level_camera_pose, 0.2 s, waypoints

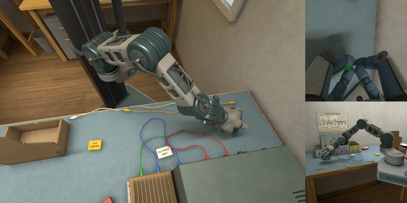R 384 606 252, 76 64 7, 52 -54 -66, 9, tips 0 -18 156, 11 0 152, 0 9 152, -18 0 156. Base. Camera 664, -1 85 53, 100 1 0
R596652313576564507552446434009t500500500i500500500m500500500r500500500 B500500500

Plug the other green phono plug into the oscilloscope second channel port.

R595644313577564498543446428000t500508496i493500496m500493496r515500492
